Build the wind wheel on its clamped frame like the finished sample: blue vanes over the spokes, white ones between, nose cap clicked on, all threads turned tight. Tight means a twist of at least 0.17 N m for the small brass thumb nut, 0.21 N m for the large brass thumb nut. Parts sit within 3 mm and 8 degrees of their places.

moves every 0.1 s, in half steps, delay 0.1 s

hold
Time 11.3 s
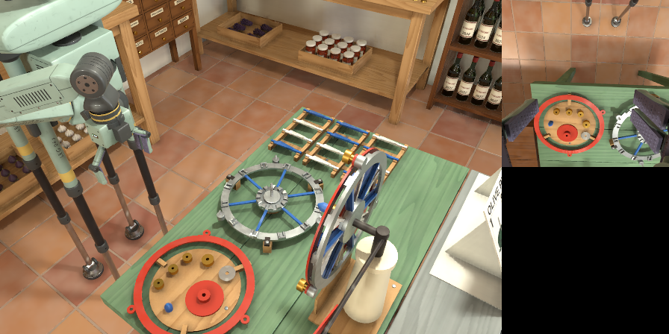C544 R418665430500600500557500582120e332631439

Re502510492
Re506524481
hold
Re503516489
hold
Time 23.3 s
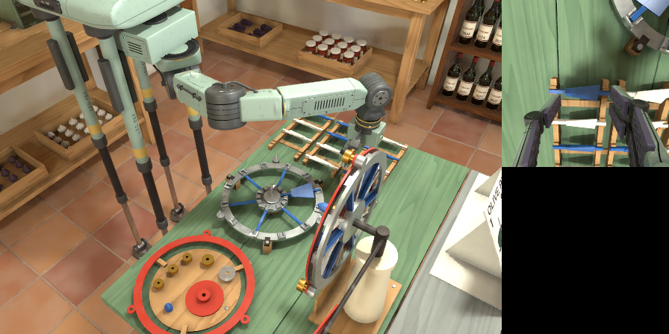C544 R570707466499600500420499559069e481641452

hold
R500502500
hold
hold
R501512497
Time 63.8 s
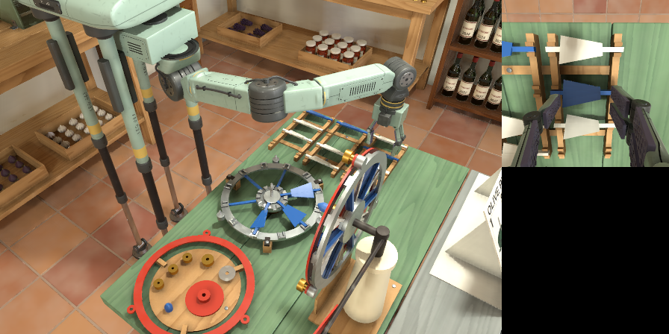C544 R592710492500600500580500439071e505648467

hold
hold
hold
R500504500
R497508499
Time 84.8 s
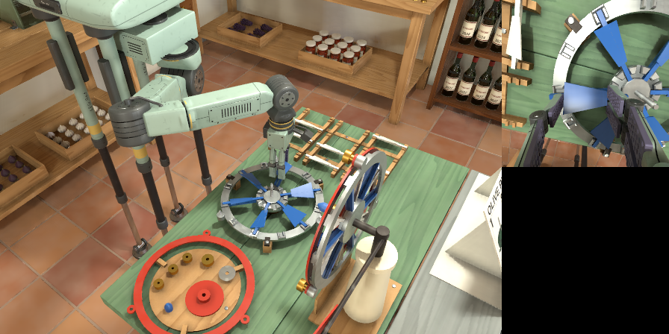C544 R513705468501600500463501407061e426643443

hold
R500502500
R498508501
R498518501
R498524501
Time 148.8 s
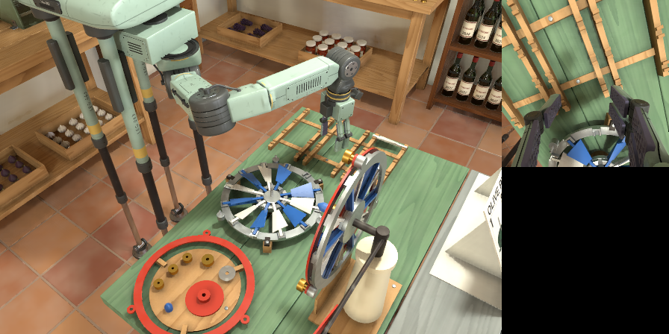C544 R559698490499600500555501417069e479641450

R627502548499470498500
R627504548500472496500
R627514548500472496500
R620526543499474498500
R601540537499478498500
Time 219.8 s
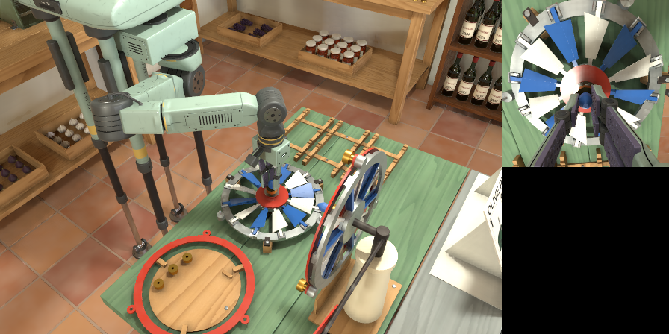C544 R506701447500600500428500569017e415641446

hold
hold
hold
hold
hold
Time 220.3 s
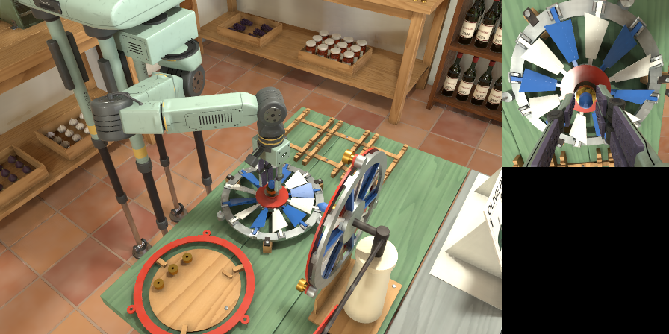C544 R506701447500600500428500569030e415641446

R500492500
R497480499
R491458491500496500500
R480444479500492500500
R458446459500482500500
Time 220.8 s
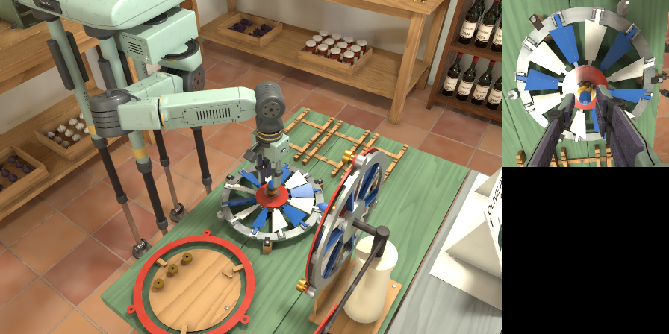C544 R504695446500600500427500568030e414639447

R436462439501474502500e448514514
R418484423501468502500
R411496414500464500520
R406500412498462501500
R407500414498462501500e449508527
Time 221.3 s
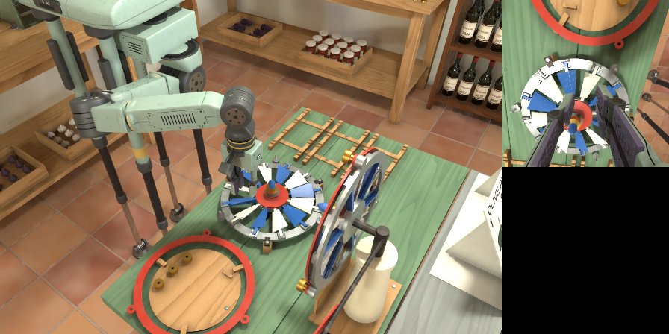C544 R484688427501600500410500544037e398644452

R405500410499462503500e454496529
R407498411499462503500e465500523
R406500409498462501500e470512516
R410502412500464500500e477512512
R407502411500462500500e483490516
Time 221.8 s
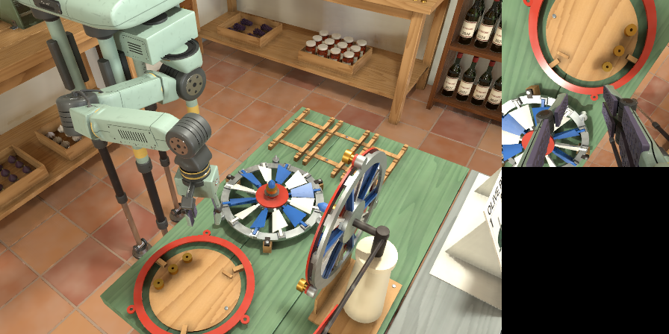C544 R460688404500600501401500512050e389645457

R405506410498462501500e491490509
R407522411496462502500
R410544412498462501500
R410566412498462501500
R411578414498464501500
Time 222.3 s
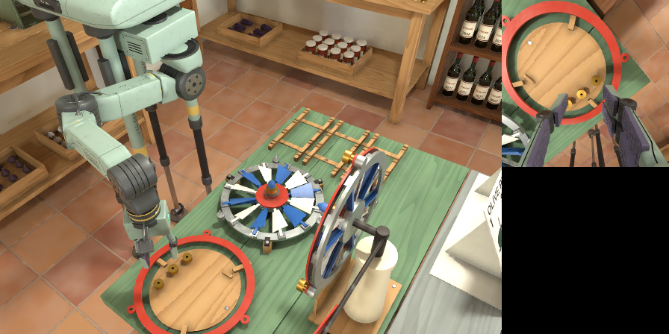C544 R435696381501600501402501478050e388649457

R427580428496470502500
R442576442496476502500
R468554465498484501500
R487530484
hold
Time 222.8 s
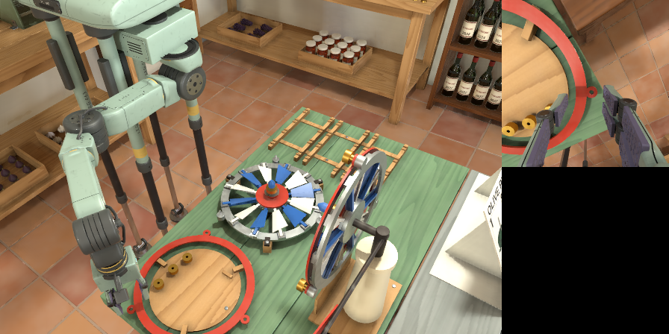C544 R422711369501600501408501461050e391658453

R502504499
R502502499498500501500
hold
hold
R499508503
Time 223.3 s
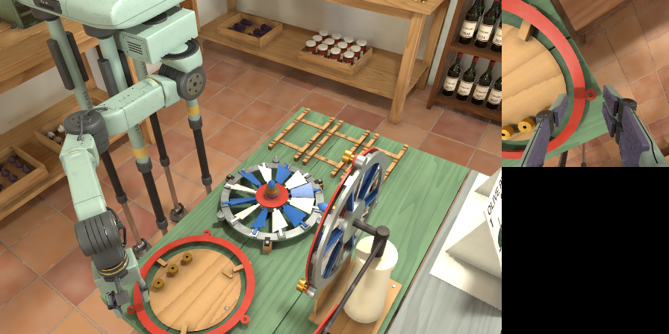C544 R422712369500600500408500461050e391658453

R499516503
R499524503
R500528500
R498526501
R500518500
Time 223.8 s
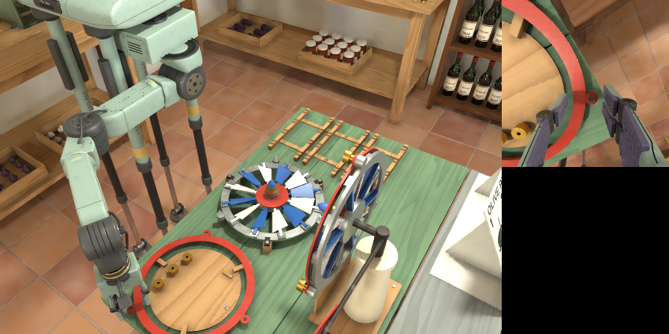C544 R422718369500600500408500461050e390661454

R500510500
R500506500500500500460
R500504500500500500460
R500500500500500500460
R500500500500500500460
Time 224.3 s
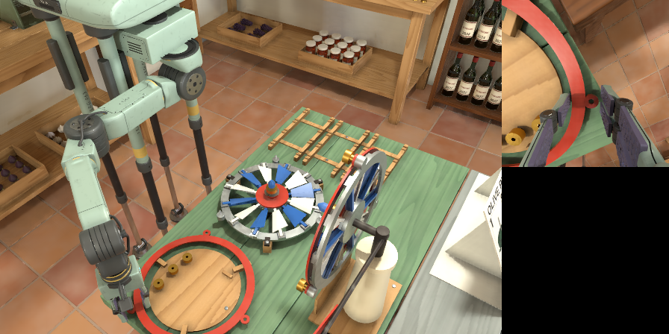C544 R422719369500600500408500461036e390661454

R500500500500500500464
hold
hold
R500496500
R500490500
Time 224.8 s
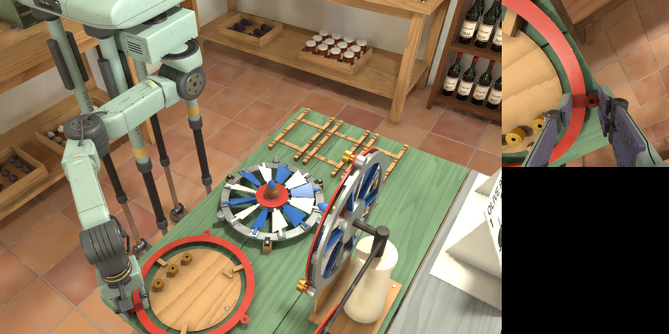C544 R422719369500600500408500461036e390661454

R501474502
R504458503
R508440511
R518432525
R532426544
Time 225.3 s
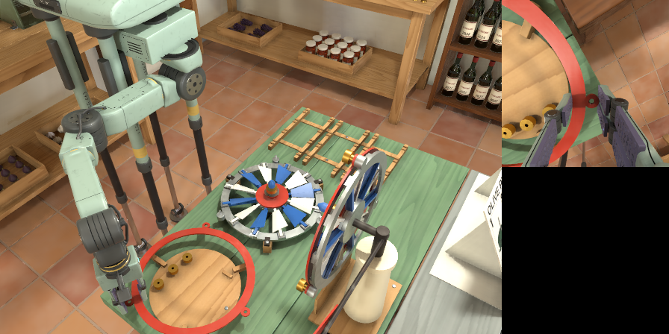C544 R424708372499600499408499461036e389655455

R547426559
R558428575
R566430585503500496500
R571436591
R571448591
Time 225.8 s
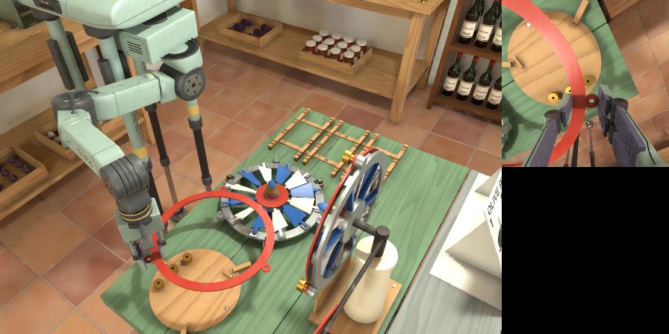C544 R437692388499600498408499461036e385647460

R573468595
R573484595e495494507
R572502593e496500505
R571516591504500495500e500502500
R570532589e502510495
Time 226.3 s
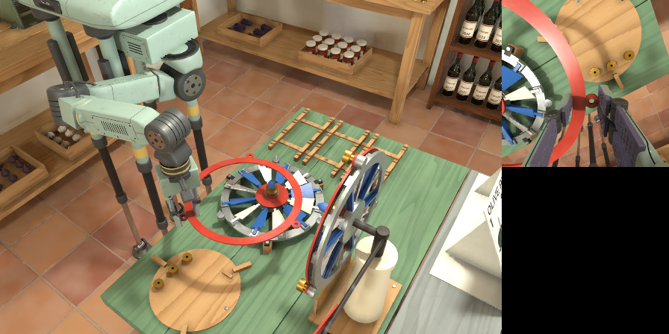C544 R457687414500600499408499461036e383642464

R568546586
R560558575
R549562562
R533552541
R520542525
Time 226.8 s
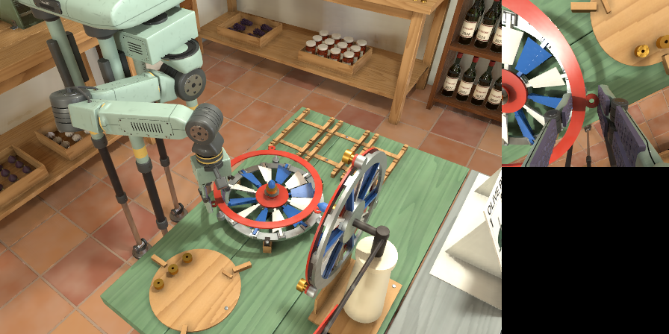C544 R470699431500600500408500462036e385645461

R510524510
R503512505
R500502500
hold
R499500498501500497500
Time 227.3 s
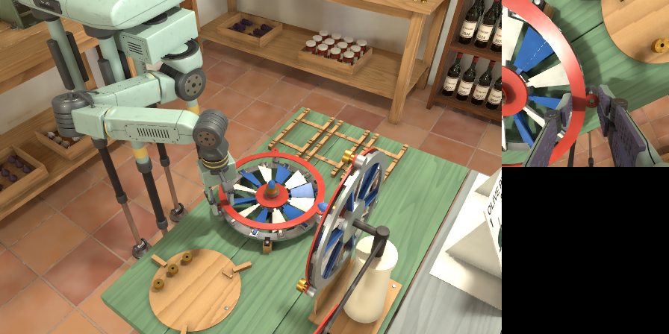C544 R472704433501600500408501461036e385647460

R500500500
hold
R502500499
R502504499501500497500
R500510500
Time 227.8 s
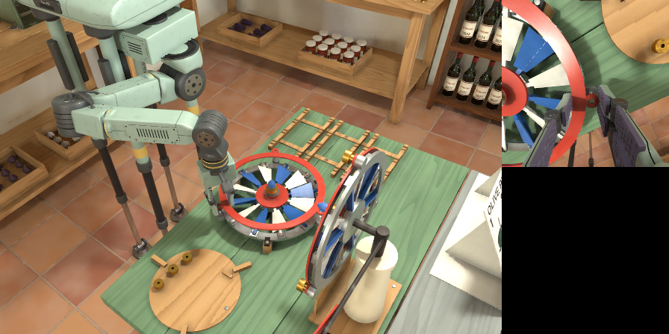C544 R472705433501600500408501461036e385648460

R500512500503500496500
R501510502
R500510500
R500508500
R500508500
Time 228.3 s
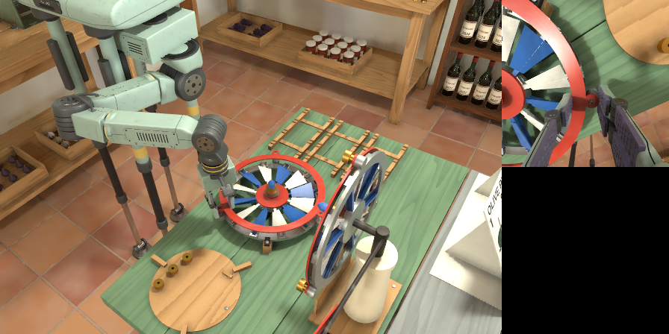C544 R472708433502600501408503461036e384650460

R500508500
R500510500
R500510500
R501510502
R501510502500500500500
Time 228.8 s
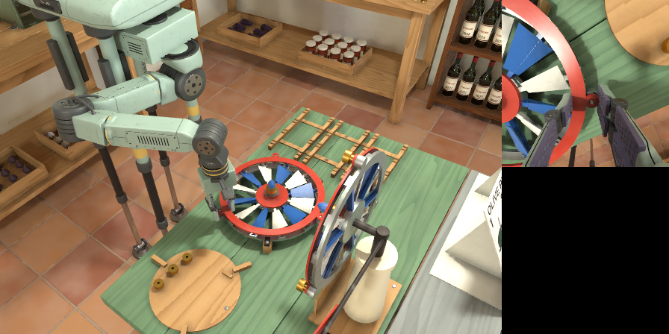C544 R472710433502600501408502461036e384651460

R500508500
R500504500
R500506500500500500510
R500506500500500500508
hold
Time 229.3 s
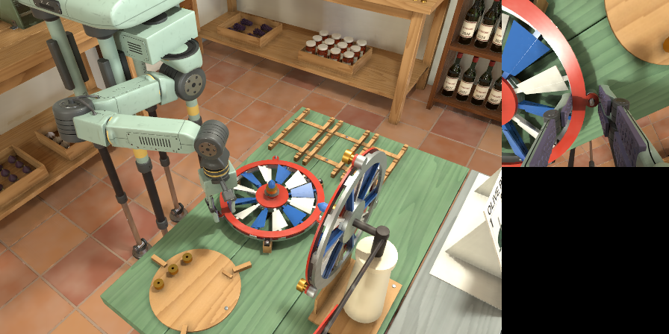C544 R472712433501600501408501462040e385651459

hold
hold
hold
R500490500
R499478498500498500500
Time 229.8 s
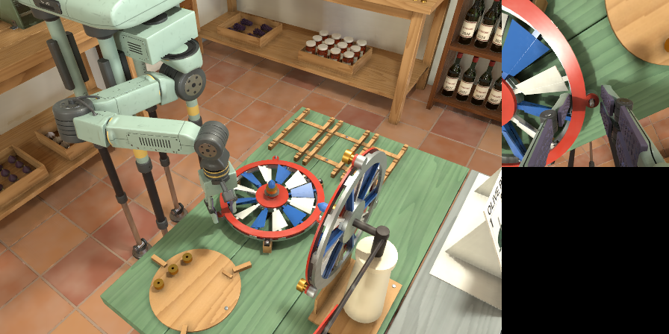C544 R472711433501600501408501461044e385651459

R496454493500488500500
R491436487500474500500
R480434475500448500500
R470446461500424500494
R466470453498406501500
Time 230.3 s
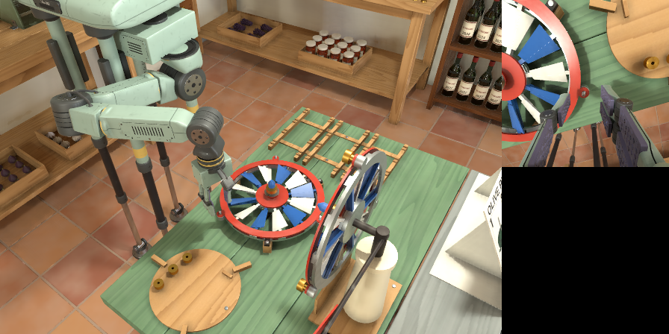C544 R468698428501600501426501433044e384648461

R464488449498398501500e495508503
R464500449499398503500e494498506
R460500446498396501500
R460502446498394501500e494516501
R464508449498396501500e496498505
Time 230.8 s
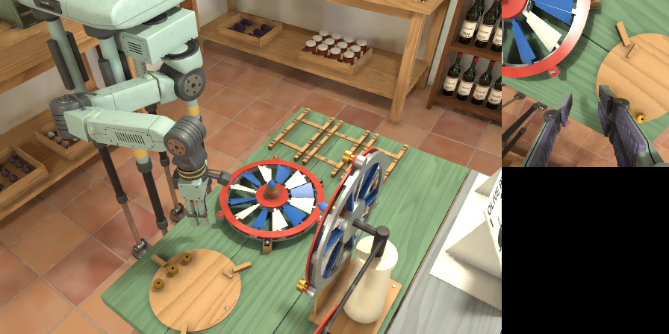C544 R458696415501600501508501400038e382651461

R464524449498398501500e496504502
R462544450498400501500
R471560459497418499500
R479564468497436499500
R488548482498462501500
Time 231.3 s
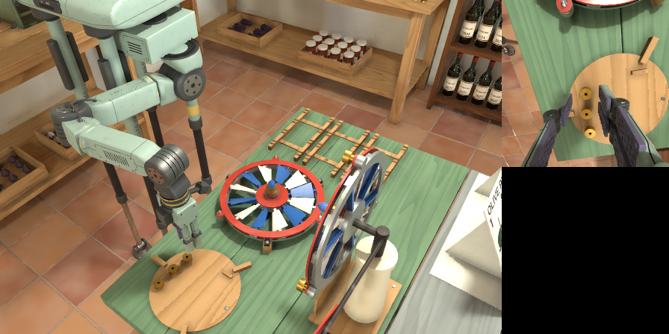C544 R450707404501600500575499434038e381657461

R494528492500482500500
R499510498
hold
R500500500498500501500
hold
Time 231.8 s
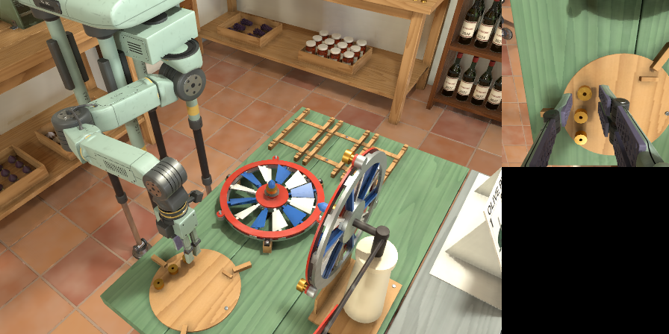C544 R450711403501600500580499441038e381660461

hold
R500508500
R500518500501502502500
R500526500
R500528500
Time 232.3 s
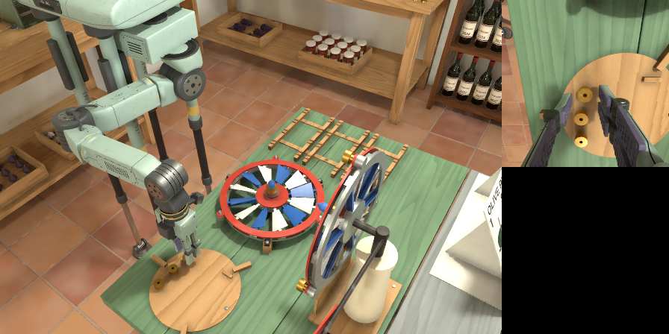C544 R450714403500600500580500440038e381660461

R500524500
R500518500
R500510500
R500506500500500500475
hold
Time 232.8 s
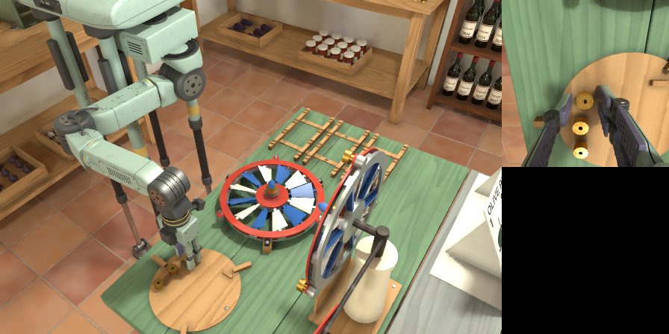C544 R450718403500600500580500440038e381662461

hold
hold
hold
hold
hold
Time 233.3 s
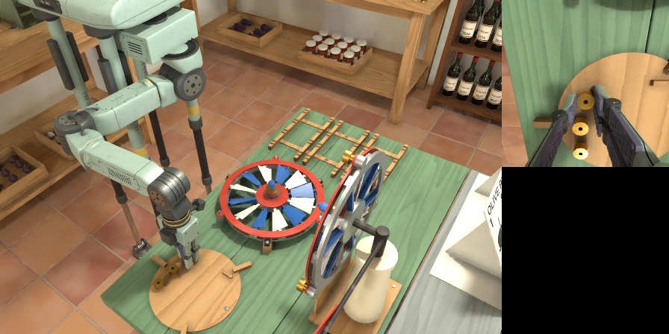C544 R450718403500600500580500440023e381663461

R501492502
R502480504500496500500
R507458510500484500500
R515438519500468500500
R528424535500444500500
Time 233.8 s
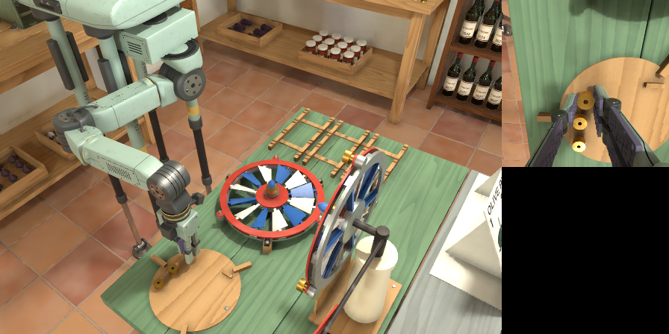C544 R451711405500600500586500449023e381659461

R536422547500426500500
R545426555502410499500e512448501
R547438559503404501500e515448499
R548462561501402502500
R548488561500402500500
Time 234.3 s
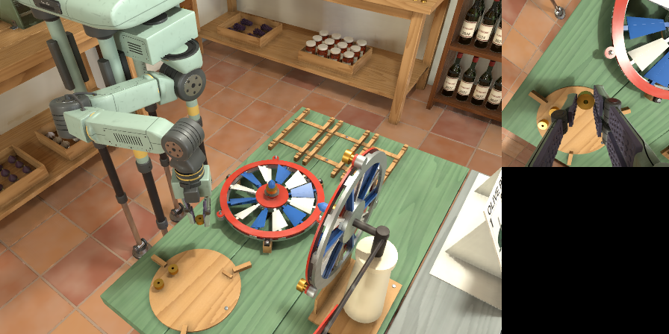C544 R461695417500600500599500515023e383649461

R546514557502406499500
R543526552502412499500
R534534543502430499500
R522534529500454500500
R512526514500476500500
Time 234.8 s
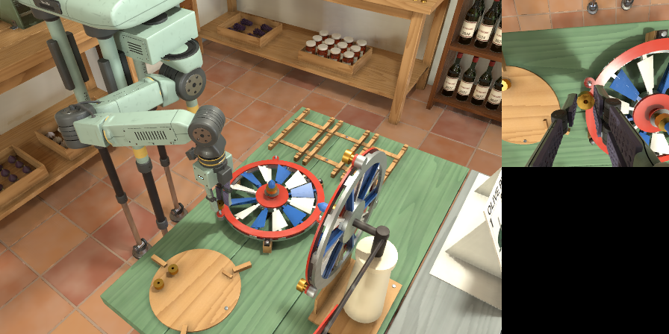C544 R472700430500600500561500580023e387656457

R505514504500490500500
hold
R500502500
hold
hold
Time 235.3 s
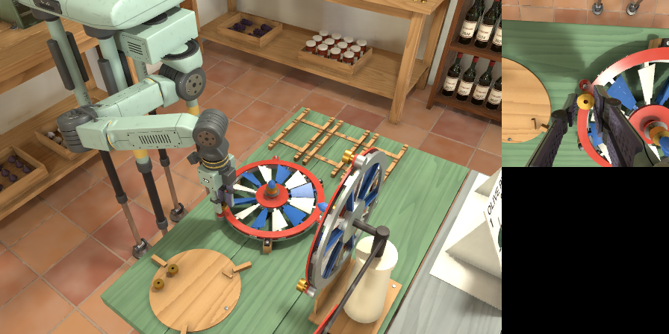C544 R472702431500600500557500582023e387657457

R496502502
R493502504
R489506506
R489508506
R491510505
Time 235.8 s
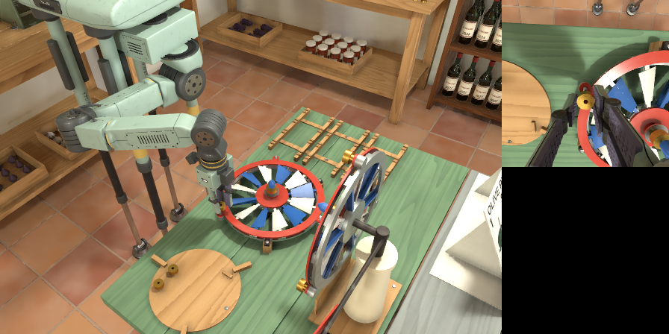C544 R471703432500600500557500582023e385658458

R495508503
R498508501
R498510501
R500512500
R500512500
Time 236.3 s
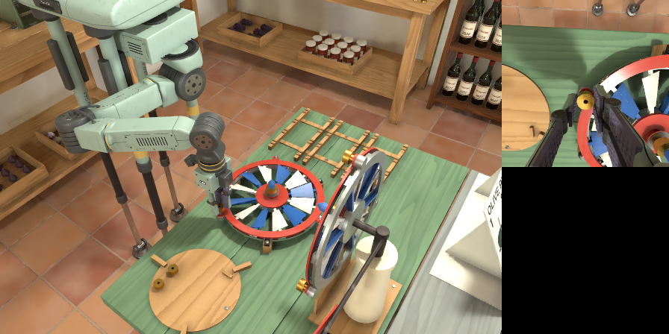C544 R470706432500600500557500582023e384659458

R500510500
R500506500
hold
hold
R500504500500536500500
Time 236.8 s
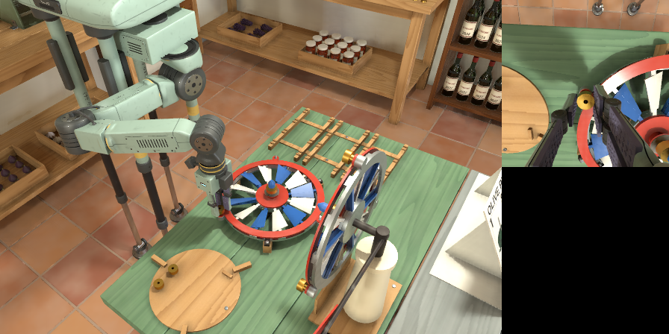C544 R470707432500600500557500582023e384660458

R500504500500572500500
R501504502500602500500
R501504502500618500500
R499504503500626500500
R501504502500626500500
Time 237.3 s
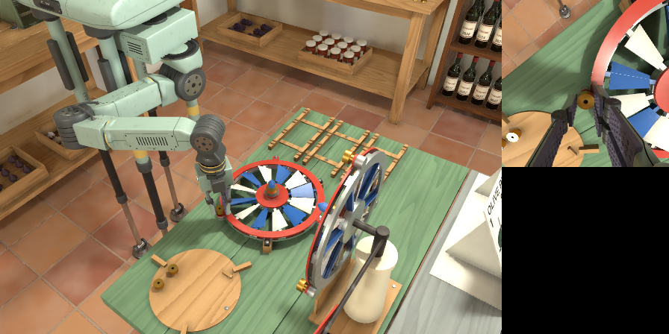C544 R470707432500600500598500521023e384656459

R501504502502630499500
R501502502502628499500
R501502502500628500500
R501502502500626500500
R501502502500624500500
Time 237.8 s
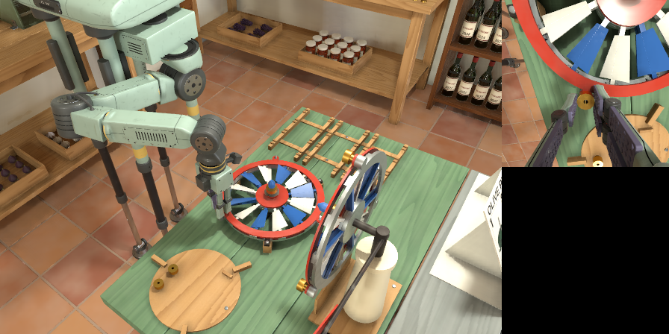C544 R470707432500600500551500414023e384647461

R500502500500624500500
R500502500500628500500
R500502500500628500500
R500502500500628500500e501482506
R500502500500626500500e499494503
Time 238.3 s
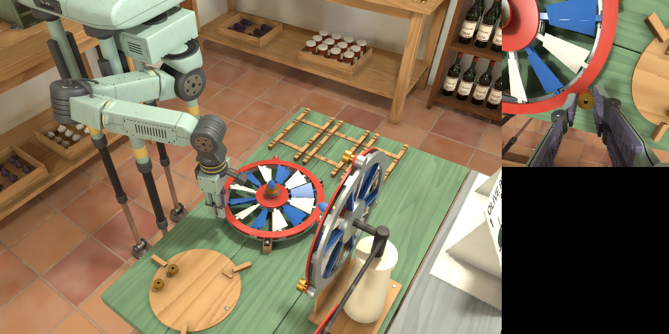C544 R470707432500600500446500416023e385639463

R500502500500628500500e502488504
R500502500500626500500e499504498
R500502500500628500500
R500502500500626500500e500502500
R500502500500628500500e500502500
